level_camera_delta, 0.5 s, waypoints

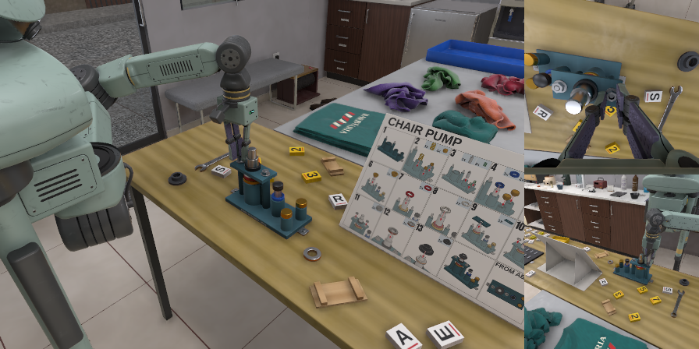R -66 460 818, 0 100 0, -81 0 59, 15. Base. Camera 598, -1 54 84, 100 2 0

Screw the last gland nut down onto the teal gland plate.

R500499500500559500515 B500500500
